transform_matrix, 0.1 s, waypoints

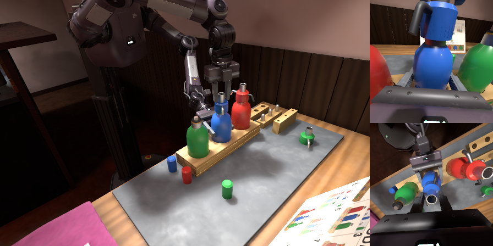R 599 -213 244, 0 0 -100, 79 62 0, 35. L 603 -215 103, 71 -68 -21, -69 -72 0, 78. Base. Camera 744 -907 585, -34 78 -53, 93 35 -8
right matrix: -0.616 0.787 0.000 0.599 0.787 0.616 -0.003 -0.213 -0.003 -0.002 -1.000 0.244; gripper: 0.035
left matrix: 0.150 -0.692 0.706 0.603 -0.144 -0.722 -0.677 -0.215 0.978 0.000 -0.208 0.103; gripper: 0.078
base: 0.000 0.000 0.000

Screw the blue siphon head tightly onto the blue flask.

right matrix: -0.617 0.787 0.000 0.599 0.787 0.617 -0.002 -0.212 -0.002 -0.001 -1.000 0.243; gripper: 0.012
left matrix: 0.150 -0.692 0.706 0.603 -0.146 -0.722 -0.677 -0.215 0.978 -0.002 -0.209 0.103; gripper: 0.062
